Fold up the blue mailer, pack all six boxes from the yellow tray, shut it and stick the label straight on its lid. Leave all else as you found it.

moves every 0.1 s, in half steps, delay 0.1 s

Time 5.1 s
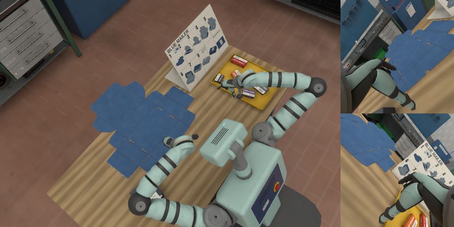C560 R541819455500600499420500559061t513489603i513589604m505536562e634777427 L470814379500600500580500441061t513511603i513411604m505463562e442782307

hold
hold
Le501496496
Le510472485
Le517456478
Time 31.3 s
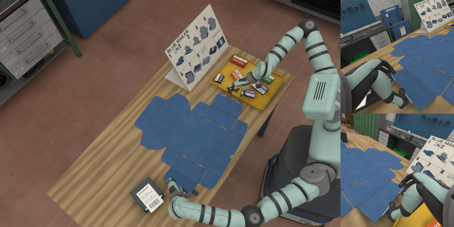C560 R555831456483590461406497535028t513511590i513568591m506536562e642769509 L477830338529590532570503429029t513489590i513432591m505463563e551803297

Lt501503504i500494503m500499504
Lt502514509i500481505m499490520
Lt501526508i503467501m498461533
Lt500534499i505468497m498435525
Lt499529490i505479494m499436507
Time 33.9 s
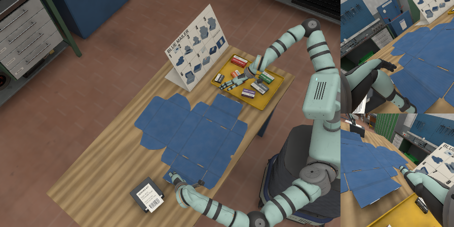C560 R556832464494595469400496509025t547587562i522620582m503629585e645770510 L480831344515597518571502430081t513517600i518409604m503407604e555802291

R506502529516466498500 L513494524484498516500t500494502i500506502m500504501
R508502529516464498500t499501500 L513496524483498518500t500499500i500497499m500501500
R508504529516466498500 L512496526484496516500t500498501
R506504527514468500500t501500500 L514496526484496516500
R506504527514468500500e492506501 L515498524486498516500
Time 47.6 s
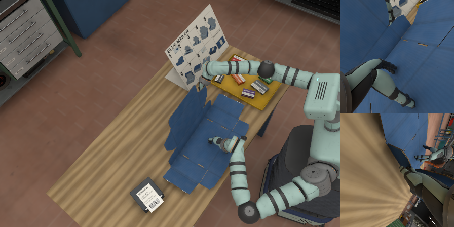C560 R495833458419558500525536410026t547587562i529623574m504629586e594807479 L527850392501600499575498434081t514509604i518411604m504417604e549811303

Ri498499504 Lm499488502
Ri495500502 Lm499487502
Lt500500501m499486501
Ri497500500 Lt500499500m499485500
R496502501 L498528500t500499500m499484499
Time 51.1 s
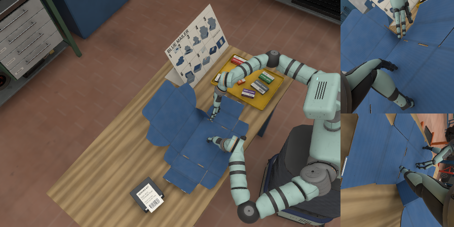C560 R518840450442574534499541409025t547587562i523620582m504630584e604804493 L527850393501600499575499434081t513507602i519413604m503405604e549811303

R474506482497522493500m498502498 Lm501533503
R491502493 Lm501534503
R527498508494508499500m499500500 Lt500499501m500535502
R565496524490516497500
R579494542489524494500m500499502e558486563 Lm500535501
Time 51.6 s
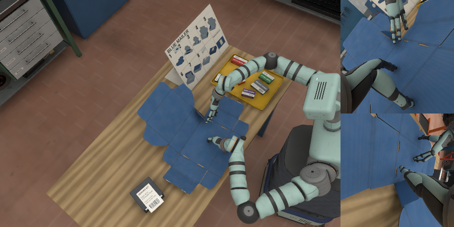C560 R518841449451578539486537408026t547587562i523620582m503631583e600803489 L527850393500600499575499434081t513507603i518411604m504406604e549811303

R571490557487528492500m500498503
R546492545491522493500m501498503 Lm501535501
R518496519 Lt501499500m501535500
hold
R498498498500500500500
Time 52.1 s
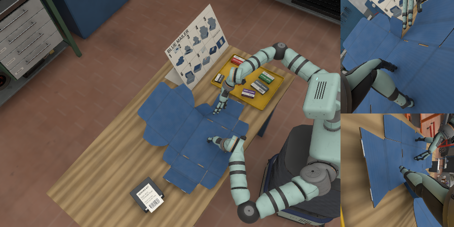C560 R531840459461583541472531409025t547587562i523620582m504629586e613800501 L527850393500600499575499434081t513507603i518411604m504408605e549811303

R500498498
hold
R514492504496506499500 L506512489495502491500
R535480511488516500500 L500494484499506494500
R550470517483524504500 L496480483500510498500m500522500
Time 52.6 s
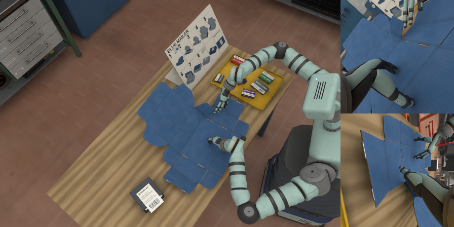C560 R533839459463584540468529410025t547587562i523620582m504629586e614800503 L527850392501600499574499433075t514506603i518411604m504427606e549811302

R559466523481526503500 L494468487502512502500m499496502
R565466524477528503500 L495472491502514502500t499502501m499476501
R567466524477530503500 L493486491501516504500t499504500m499474500
R564470521478528501500 L491496493499518504500t499504500m500481498
R559472515478528501500 L489498494499520506500
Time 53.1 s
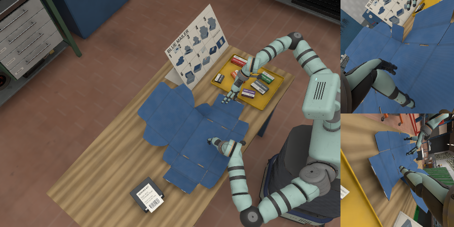C560 R550830465469589532444510417025t547587562i523620582m504629586e633794512 L524845389498600501564502424081t513509604i518411604m503416607e552808297

R550478503482526499500 L488498496499524506500m500496499
R544486492484522498500 L490498499499526506500
R535492479487520494500 L488498500499526506500
R531496466487520492500 L486498502497528506500
R529500452487518490500 L486498502497530506500
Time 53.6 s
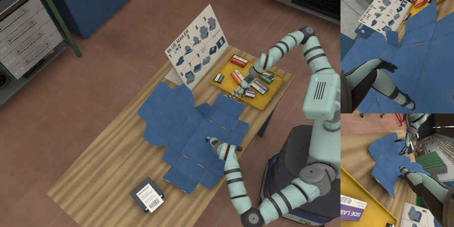C560 R562826463477594524427499431025t547587562i523620582m504629586e646789515 L520844388492600501544504410081t512511603i518411604m503410605e552809296

R529504441488516488500 L486498502497530506500
R528504431488516488500 L483498504497528506500
R529504423488516488500 L483498506497528506500
R530506417488516488500 L483498504497526504500
R529508413488516486500 L483498506499524504500
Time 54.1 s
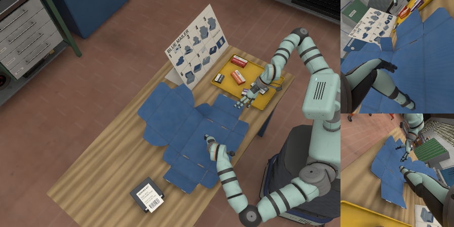C560 R571828445490598515417500444025t547587562i523620582m504629586e638788513 L515844390488599501517503402081t512511603i518411604m503410605e551811299

R527510411490514486500 L481498505499522504500
R525510411490512488500 L479498505497522504500
R523510412492510489500 L479496507497518504500
R520512416494508489500 L479498507497514504500
R515514421493506491500 L479498505500510502500
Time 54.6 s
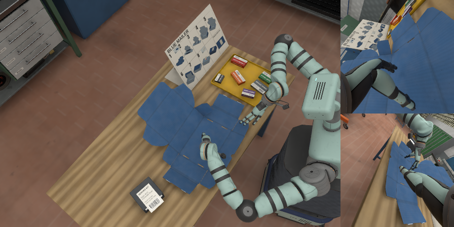C560 R577831421503600508411507455025t547587562i523620582m504629586e616785502 L509844392485599502497501400081t512511603i518411604m503410605e549813305

R513514427495504493500 L479498507500506502500
R508524428499502494500 L475514506
R502538430501502496500 L473534508
R497550439501500496500 L481538505
R495560451 L493530503
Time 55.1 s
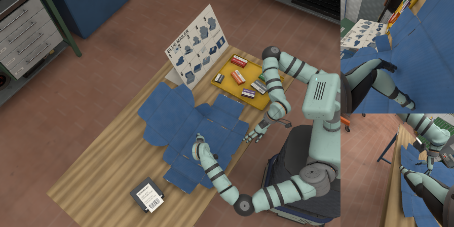C560 R579839400510599507410512458025t547587562i523620582m504629586e598785484 L502850393485599502493501400081t512511603i518411604m503410605e547815311

R492562471500500500500 L502522500
R487558492 L502526500
R488540502 L500528500m501500501
R493516503 Lt503498501
Rm500499500 Lm502499502
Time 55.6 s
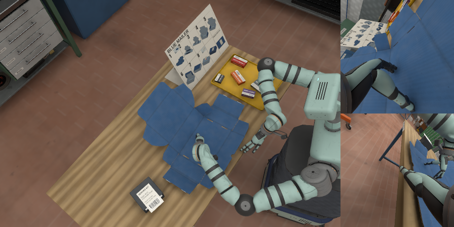C560 R577853395511599507410513458025t547587562i523620582m504629586e592797476 L502851394483599504493502400081t511512602i517411604m502411604e548817312

Lt504497501
Rm500499500 Lm503498502
hold
Rm499499501 Lt505496502
R497496504
hold
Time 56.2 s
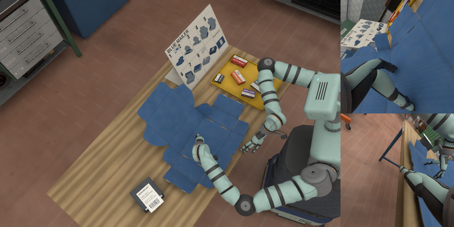C560 R577853395510599507410512458025t547587562i523620582m504629585e592798476 L501851394483598504493503400081t511512602i518411604m503411605e547818312

Lt505495502i501499500
R500498500m500499501 Lt506495502m503497502
hold
R490498503m500501500 Lm503497501
R465494507 Li500499500
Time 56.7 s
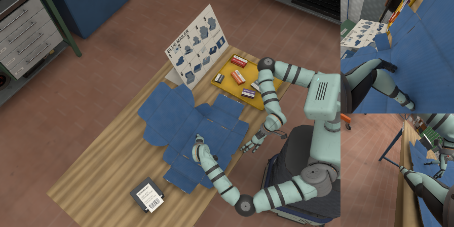C560 R577853395511599507410512458025t547587562i523620582m503628586e592797476 L501851393483598504493503400081t512511603i518411604m503411606e547818311

R446490510
R456480514498500502500 Lt506495502
R467468519497500504500 Li499500500
R466458525497502504500m497500500 Lt507495502
R457454530497500504500
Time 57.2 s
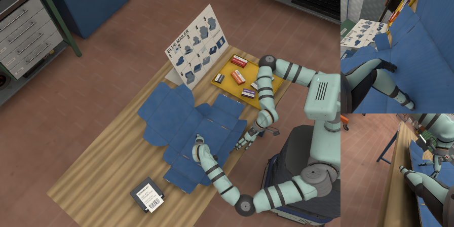C560 R567848398509599506411511456025t547587562i523620582m507628587e593796479 L501851393483598504493503400081t512511603i518410604m503410605e547818312

R448462541497494504500
R443474548497490504500m495502497
R440492550497490506500m495503495
R443508548497490506500m494504495
R447520545497492504500m491504495
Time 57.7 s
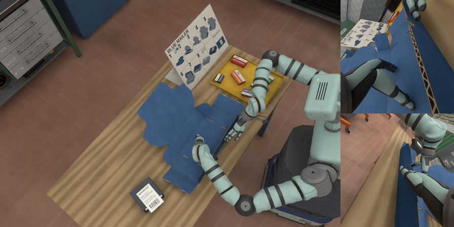C560 R553842408505600505415507448023t547587562i523620582m509626588e598796487 L501851393483598504493503400081t512511603i518410604m503410605e547818312

R458522536497496504500m491503497 Lt508495501i500501500
R477514521m490502497 Lm503498500
R497500504500502502500m491501499
R525476483m491501499
R548458473m492499501 Lt508494502
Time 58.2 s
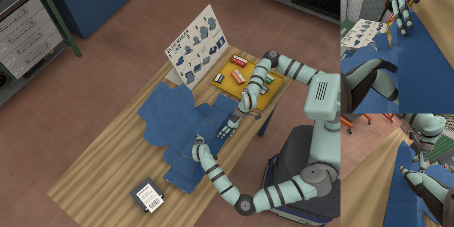C560 R548844413503600503417504444026t547587562i523620582m503630583e601801490 L501851394483598503493502400081t512512602i518411604m504411605e547817312

R563454483500498498500m494501499
R571458500500494498500m496500500 Lt508493502
R569464512500492498500m497500500 Li501501500m503498501
R559474515500492498500m503499502
R533486509m506499502
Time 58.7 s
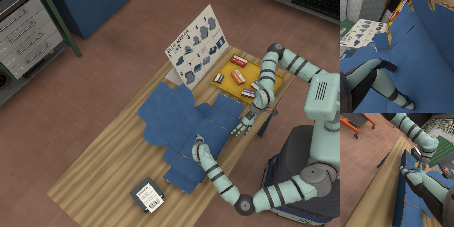C560 R565833411502600504420504440026t547587562i523620582m496630584e605792494 L501851394483598503493502400081t512512603i518411604m504410605e547817312

Rm506499501
Rm504500499 Lt508492502i500502500
Rm502500500 Li500504501m503498502
R507500509500498498500m501500500 Li499505502
R527506534503496496500 Li499507503m502498502
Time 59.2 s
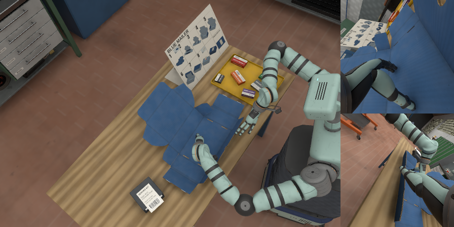C560 R568832412503600504421505439025t547587562i523620582m504630584e607790496 L501851393483598504493502400081t513511603i518412604m504410605e547817312

R548512559505496493500m500499501 Lt508493501i499507502
R560516573508494489500 Lt508494501i500508502
R558518575508494489500 Lt508495500
R541520565507494491500 Lt508496500
R521524550507492491500 Lt509496500i500508501m502498500
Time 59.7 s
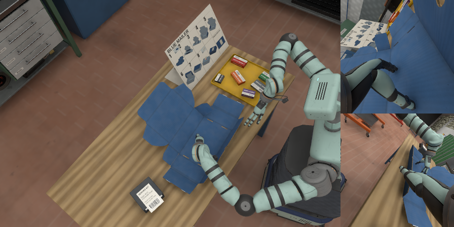C560 R582836429509599510424513436025t547587562i523620582m504629586e623790507 L501851393483598504493503400081t513511603i517415605m504410606e547817312

R495534536507492493500 Lt510496500
R476540527505492497500
R466538525504492501500 L502530500i500509502
R461530529508490503500 Lt509495501i500510502
R461514529507486505500 Lt508495501i500511502
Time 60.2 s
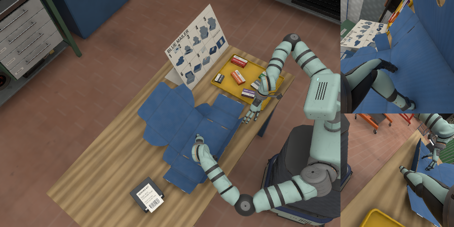C560 R578846439510598516430518431025t547587562i523620582m504629586e628795510 L501851394483598504493503400081t513511602i517415605m504411606e547818312

R460500529507482507500 Lt507495501
R460496529509478507500 Lt505495501i501511502m502497499
R460494525511476510500
R459492520511476510500 Lm502498499
R457492518509476509500 Lt505495501m499501500
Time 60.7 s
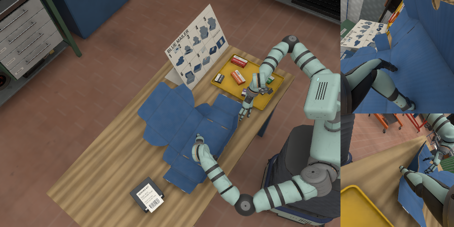C560 R567846446499597525444520419025t547587562i523620582m505629586e627797510 L501851394483599504493503400081t513512602i516416605m505408605e547818312

R458490514509476509500 Lm498502500
R456488510508476511500m498500500 L500530500496500499500i503511502
R455490506508474511500
R453490501508474511500m497501499 Lm500501500
R452490497508474511500 Lt504494501
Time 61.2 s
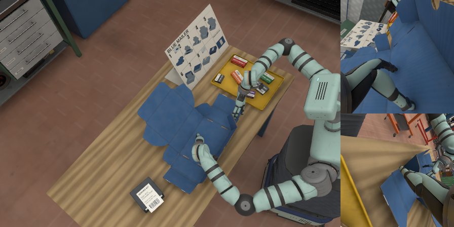C560 R555843449483594530464523410025t547587562i523620582m505628586e622799507 L501851394483599504492503400081t513512602i516416605m504410605e547818312

R452490495508474511500 Li503510502
R455492491508474511500
R457494488508474511500m498501499 Li504510502
R460494484507474509500
R462494480507474509500m498501499
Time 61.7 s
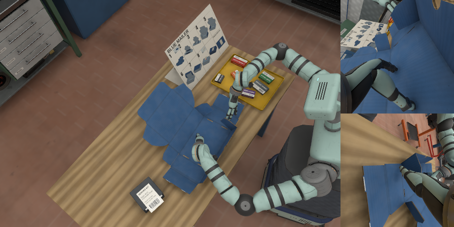C560 R542840446466589531486528405025t547587562i523620582m503629586e614801502 L501851394483599504493503400081t513512602i517416605m504410605e547818312

R467496479507474509500m498501498
R469498477507476509500m499502498
R471498476505478507500 Li504511502
R473498474505478507500m500500499
R476500470507478507500m500499500
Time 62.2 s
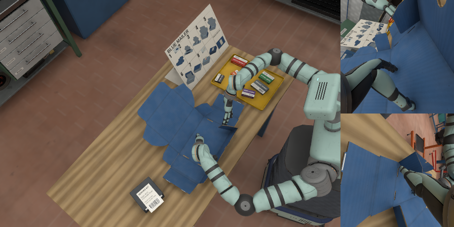C560 R533839440453584526507533406026t547587562i523620582m503630584e606804496 L501851394483599504493503400081t513512602i517416605m504410605e547817312

R480502469505480507500m500499500 Lt504493501
R486502474503484505500m500499500
R489502480504488503500
R494502489502494502500
R503500507498502500500m500501500
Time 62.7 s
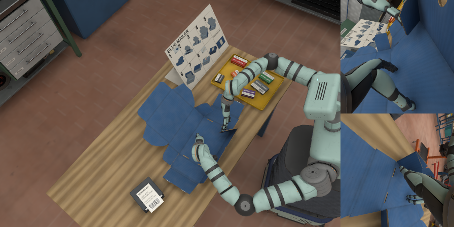C560 R529840433445581522520538410024t547587562i523620582m503628585e601805489 L501851394483599504493503400081t513512602i517415605m504410605e547817312

R516496543496514497500
R527494567495524495500
R540494560491530495500m501500501
R548498545489530494500m501500500
R548502531489528494500 Lt503492502
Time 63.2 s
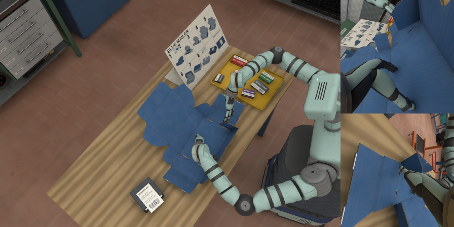C560 R537838445452583527503532405025t547587562i523620582m503629586e609804498 L501850394483599504493503400081t513512602i517415605m504410605e547817312

R537502522493522495500
R518500513497512495500
R503500505498504498500 Lt504492502i504511502
hold
Lt504491502
hold
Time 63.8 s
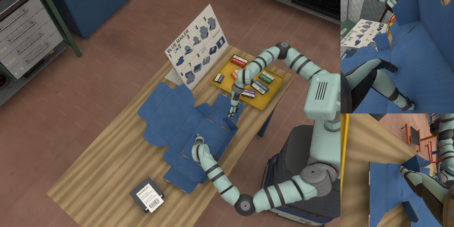C560 R544839449457586529491527404025t547587562i523620582m504628586e617803504 L501850394483599504493503400081t513512602i517416605m504410605e547817312

hold
R498502500
hold
R498502500
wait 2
R510496518497508495500 Lt504492502
R521492535493518493500
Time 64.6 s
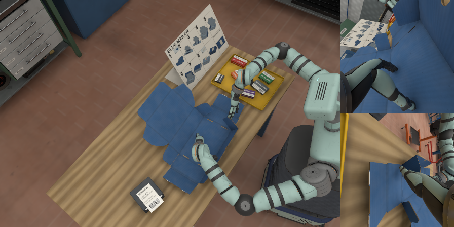C560 R544839449457586529491527404025t547587562i523620582m504628586e617803504 L501850394483599504493503400081t513512602i517416605m504410605e547817312

R528490544489524492500 Li504511502
R530490547489524490500
R530492547490524488500 Lt504491502
R530496547490526488500
R530498545490526488500
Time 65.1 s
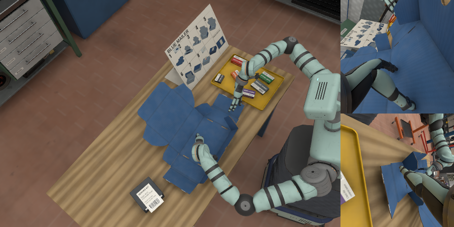C560 R551837459469591528475521405025t547587562i523620582m504629586e628799511 L501850394483599504493503400081t513512602i517416605m504410605e547818312

R529500540490528488500 Lt504492501
R529504540490528488500
R530504541490528486500
R529506540490528486500
R523508536490528486500
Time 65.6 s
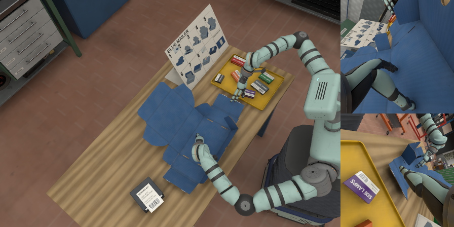C560 R561837472488596524450515414025t547587562i523620582m504629586e641796515 L501850394483599504493503400081t513511602i517416605m504410605e547817312

R518510527492528489500 Li505511502
R513514520492526489500 Lt504492502
R510528512489524490500
R510544503489524490500
R511552495491520491500
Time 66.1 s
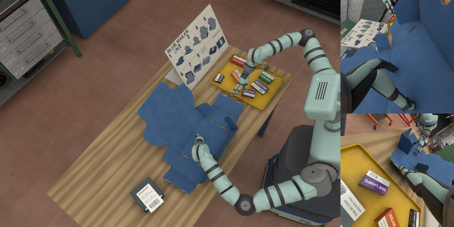C560 R567842478503599515431513428025t547587562i523620582m504629586e648794516 L501850394483599504493503400081t513512602i518416605m504410605e547817312

R508550489493514495500
R494536475493508503500 Li504510502
R475518460493502507500 Lt503492502
R470504455490500511500
R470496457488498512500
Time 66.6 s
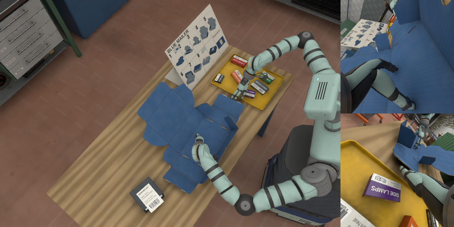C560 R568852474507599508424510436025t547587562i523620582m504629586e646799516 L501850394483599504493503400081t513512602i518416605m504410605e547818312

R468478453488498512500m500500501
R465462448490500513500 Lt503493501
R460470444493500509500m499500500e459502490
R458486439495500507500i500501499m500501499
R460488442m501502496
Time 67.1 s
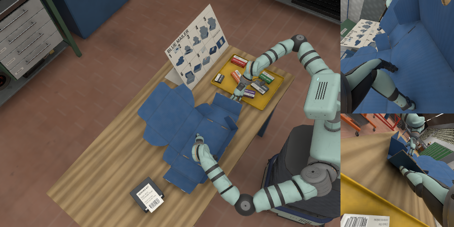C560 R558847459495600498424495436024t547587562i522620582m503627589e638802514 L501850394483599504493503400081t513511602i518416605m504410605e547818312

R464490444m502503496
R461500448503498494500m503497503 Lt504496500
R462504452m504496504 Lt504497500
R470510457m503494508 Li507507501
R475516464m503492509
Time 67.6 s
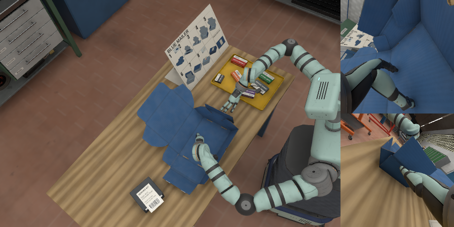C560 R549842446489599493424487436028t547587562i522621581m502635577e626804509 L501850394483598504494503400081t514509602i516419606m504410605e547818312

R485514480m503491511
R496514497m503489512
R515516522505498493500m503488513
R530518547503498494500
R538526560502500498500m503484518
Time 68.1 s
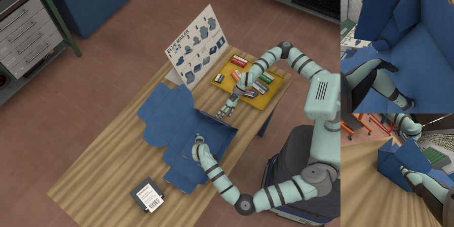C560 R545842440490599494424488436029t547587562i522621581m503637574e623805508 L501850394483599504494503400081t514508602i517419606m504410605e547817312

R543532565500500498500m503482520
R543522565500498498500m503481521
R540504562500498498500m503484517
R534486555500498498500m500499503
R532480547500498500500m498507495
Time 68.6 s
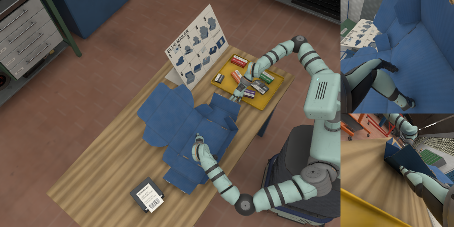C560 R557846458485598490425482436021t547587562i522621581m506620592e642804515 L501850394483599504494503400081t515509602i517419606m504410605e547817312

R516488527500500500500m498508493
R503496508m499506495 Lt502498500
Rm499502498
Rm500501499
Lt501497501
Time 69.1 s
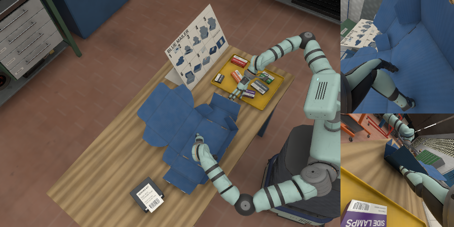C560 R561843465485598489425481436025t547587562i522621581m504629586e650800517 L501850394483599504494503400081t515509602i517419606m504410605e547817312

Rt511493503i499498502m499500500
Rt524468515i498495505m500496503
Rt518439529i496492507m500492504
Rt489416531i496492506m500487503
Rt451412516m500489502
Rt449436500i499497502
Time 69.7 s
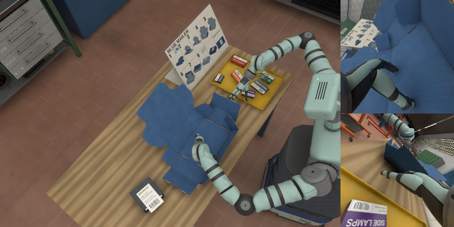C560 R561843465485598490425482436070t567534590i519613588m504619590e650800517 L501850394483599504494503400081t515509602i517419606m504410605e547817312

Rt463465490m500496500
Rt483486491
Rt495495495
Rt496498498
Rt499499499e498512500
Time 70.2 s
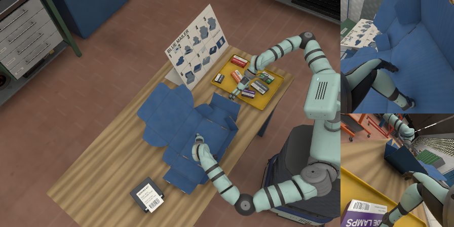C560 R561843465485598490425482436081t514470590i518610590m504611591e650800517 L501850394483599504494503400081t515509602i517419606m504410605e547817312

Re498526500
Re498536500
Lt500498500
hold
hold
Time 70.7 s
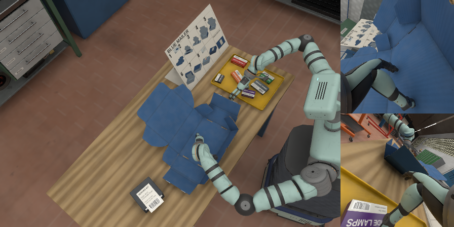C560 R561843465485598489425482436081t513469589i518610590m504611591e650805517 L501850394483599504494503400081t514509602i517419606m504410605e547817312

R496500499498500498500i500498501m500499500
R486500500493504495500t500506505i500493505m500493505 Lt500497501
R476498501487508490500t500511509i500488509m500488509
R469496502484508486500t500511509i500489509m500489509
R465496503482510485500i500488508m500488508 L503530496
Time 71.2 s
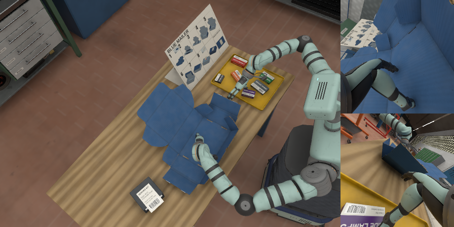C560 R560843465488598486423481439081t513471591i518606593m504607593e647807516 L501850394483599504494503400081t514509602i517419606m504410605e547818312

R463498503480512483500t500505503i500487507m500488507
R463498503478512483500t500504502i500485506m500487505
R461496502476512482500t500505502i500487503m500488502
R461496502477514480500t500507503i500492501m500491500 L503528496
R459498502477514480500t500508504m500495500
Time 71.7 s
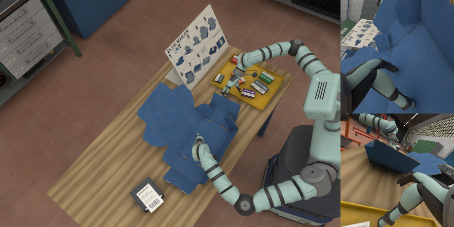C560 R550842465502594465414484451081t513484600i518583606m504586605e637810514 L501850394483599504494503400081t514509602i517419606m504410605e547817312

R459498502477514480500t499509503
R459498504477514480500t500510502 L503526496
R461500504477514480500t500507502i500493501m500496500
R461498502476514482500t500502500i500501500m500499500
R464498501478514483500t500501500i500501500 Lt499498500
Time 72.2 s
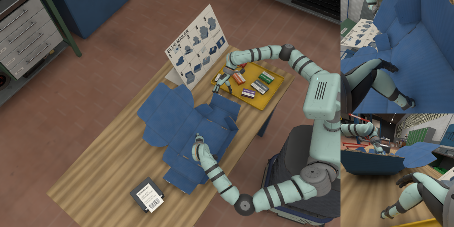C560 R540841466513583445407491465072t513496604i518580605m504581605e626813509 L501850394483599504494503400081t515508602i518419606m504410605e547817312

R465498501478512483500 L503524496
R467500501480512485500t500501500i500501500
R469500502482510485500
R474500500484510488500e468518473
R476498501487510490500e473520474
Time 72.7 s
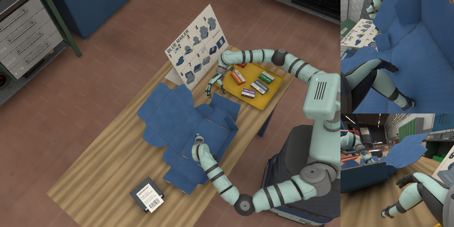C560 R530840466519565426403502477070t513498605i518580606m504580605e617816503 L501850394484599504494503400081t515509602i518419606m504410605e547817311

R482500499489508490500e475512478
R490502499e484506486 L503522496t498498500
Re491504493
R500498498500500500500
R500500498
